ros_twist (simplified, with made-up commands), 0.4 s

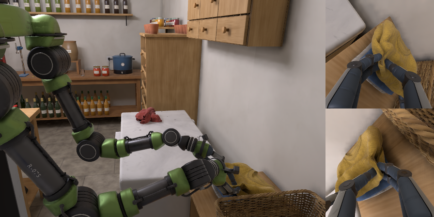R 744 -58 935, 68 11 -72, -35 -82 -46, 0, tips 0 -12 145, 12 2 147, -12 5 147. L 738 75 938, 70 -4 -71, 53 -64 56, 1, tips 0 15 146, 12 -3 147, -12 -4 147. Base. Camera 376 -730 1484, 14 94 -32, 99 -14 1

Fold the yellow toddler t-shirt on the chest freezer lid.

right_twist: {linear: {x: -0.013, y: 0.000, z: -0.043}, angular: {x: 0.02, y: 0.05, z: 0.00}}
right_gripper: {position: 0.000}
right_thumb: {thumb_x: 0.000, thumb_y: 0.000, thumb_z: 0.000}
right_index: {index_x: 0.000, index_y: 0.000, index_z: 0.000}
right_middle: {middle_x: 0.000, middle_y: 0.000, middle_z: 0.000}
left_twist: {linear: {x: -0.015, y: -0.001, z: -0.042}, angular: {x: 0.00, y: 0.04, z: 0.00}}
left_gripper: {position: 0.000}
left_thumb: {thumb_x: 0.000, thumb_y: 0.000, thumb_z: 0.000}
left_index: {index_x: 0.000, index_y: 0.000, index_z: 0.000}
left_middle: {middle_x: 0.000, middle_y: 0.000, middle_z: 0.000}
cmd_vel: {linear: {x: 0.000, y: 0.000}, angular: {z: 0.000}}
